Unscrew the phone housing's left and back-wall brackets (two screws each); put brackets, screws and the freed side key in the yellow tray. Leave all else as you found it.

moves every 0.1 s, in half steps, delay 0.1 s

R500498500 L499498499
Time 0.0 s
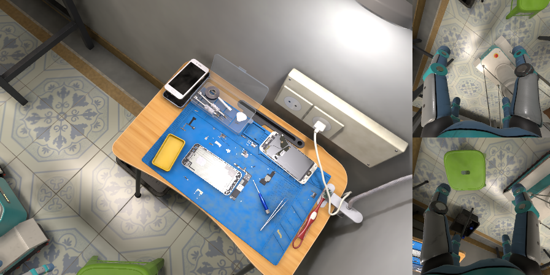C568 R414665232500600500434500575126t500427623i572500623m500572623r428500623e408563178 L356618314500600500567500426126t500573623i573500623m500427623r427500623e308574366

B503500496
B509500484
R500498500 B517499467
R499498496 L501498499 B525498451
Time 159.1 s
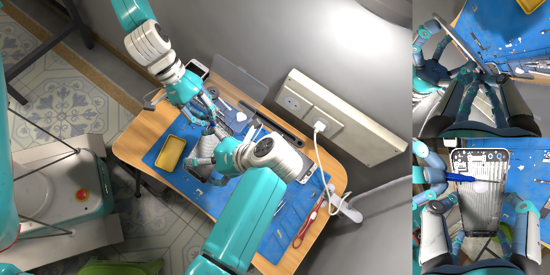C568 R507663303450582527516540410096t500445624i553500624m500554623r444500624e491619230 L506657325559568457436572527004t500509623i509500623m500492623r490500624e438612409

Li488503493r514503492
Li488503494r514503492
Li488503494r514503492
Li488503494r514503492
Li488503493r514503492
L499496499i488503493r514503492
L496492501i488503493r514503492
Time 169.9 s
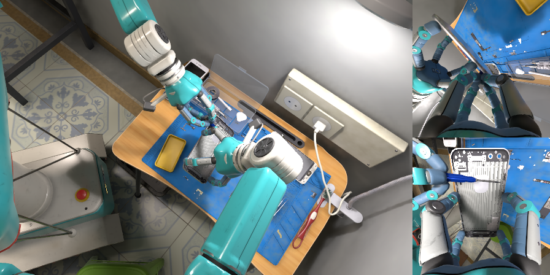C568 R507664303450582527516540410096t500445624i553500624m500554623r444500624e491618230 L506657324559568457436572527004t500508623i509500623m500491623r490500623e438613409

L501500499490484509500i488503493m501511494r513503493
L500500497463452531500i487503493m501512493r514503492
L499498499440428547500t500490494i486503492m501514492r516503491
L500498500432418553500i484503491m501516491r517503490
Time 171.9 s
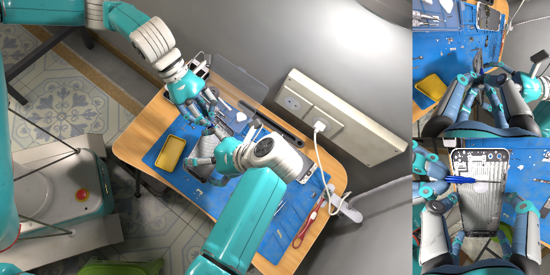C568 R507664303450582527516539409096t500445624i553500624m500554623r444500624e491619230 L506658324555569452584458536003t500508622i508500623m500492623r491500623e436653399

L500498497432416556500i484503490m501517490r518503489
L500498497434416555500i484503491m501517490r518503489
L497496500445432544500i484503491m501517490r518503490
L494492503472464523500i484503491m501517490r518503490
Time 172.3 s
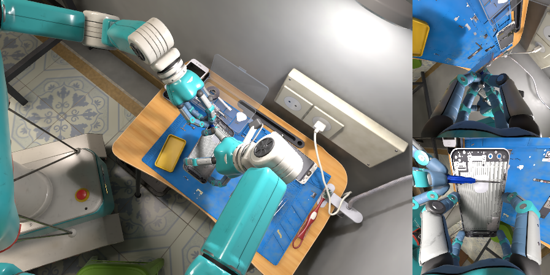C568 R507664303450582527516539409096t500445624i553500624m500554623r444500624e491619230 L506658324557568453549518585003t500508622i508500623m500491623r491500623e434662390

L494490503504504496500t500491495i486503491m501514491r515503491
L496490501537544469500t500493496i488503493m501512493r513503493
L497494500558570453500i488503493m501512493r513503492
L499496501563580448500i488503493m501512493r513503492e508460539
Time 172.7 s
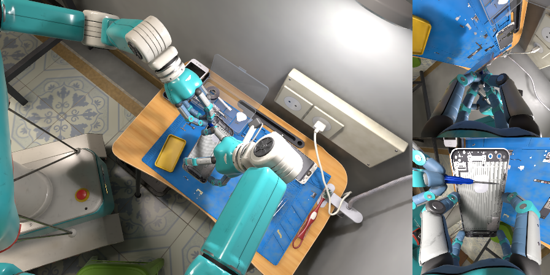C568 R507663303450582527516540410096t500445624i553500624m500554623r444500624e491619230 L505657325557568453560505580003t500508623i509500623m500491623r491500624e433662391

L499496501563582448500t500492496i487503493m501513493r514503492
L499496501565580447500t500491495i485503492m501514492r515503491
L499498501566580448500t500490494i484503490m501516490r517503490
L499498499566580448500i483503490m501517490r518503490
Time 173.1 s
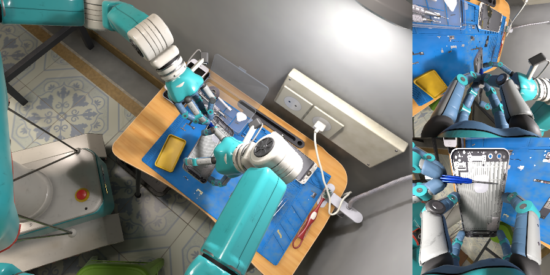C568 R507664303450582527516540410096t500445624i553500624m500554623r444500624e491619230 L505657325555569453583450523003t500508623i509500623m500491623r490500623e435653399

L500496500563580448500i483503490m501517490r518503489
L500496500563580448500i483503490m501517490r518503489
L499496501565580447500i483503490m501517490r518503489
L499496501565580447500i483503490m501517490r518503489
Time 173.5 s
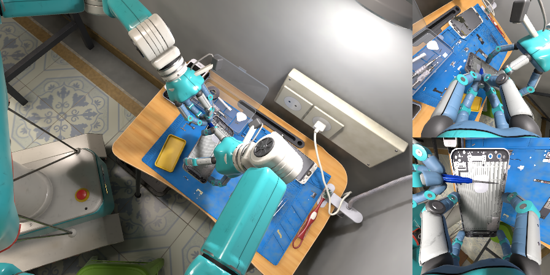C568 R507664303450582527516540410096t500445624i553500624m500554623r444500624e491619230 L505657325554571455551430450003t500508622i508500623m500492623r491500623e437643404

L499496499566582448500i483503490m501517490r518503489
L499496499566580448500i483503490m501517490r518503489
L500496500563580448500i483503490m501517490r518503489
L500498500563580448500i483503490m501517490r518503489
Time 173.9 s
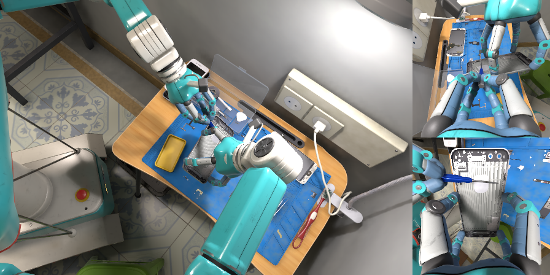C568 R507663303450582527516540410096t500445624i553500624m500554623r444500624e491619230 L505657325555572457484459410003t500508622i508500623m500492623r491500623e438634407

L500498500566580448500i483503490m501517490r518503489
L497496500566580448500i483503490m501517490r518503489
L497494500566580448500i483503490m501517490r518503489
L499496499565582449500i483503490m501517490r518503489
